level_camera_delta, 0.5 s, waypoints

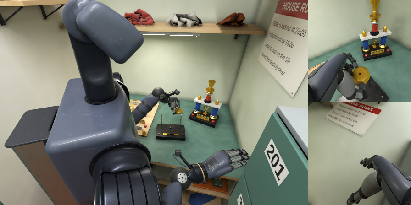R 293 532 379, 81 54 22, 52 -84 14, 96, tips 15 -12 123, 21 106 124, 4 106 125, -13 107 122, -28 104 102. L 150 622 834, 40 90 -17, -38 0 -92, 29, tips 16 -17 108, 16 -78 108, 6 -45 63, -10 -43 56, -22 -41 51. Base. Camera 1602, -1 55 83, 100 1 0

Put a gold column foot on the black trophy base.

R501501500500500500500t500500500i500500500m500500500r500500500l500500500 L523512490500500500485t499494498i501509498m500500500r500500500l500500500 B500500500
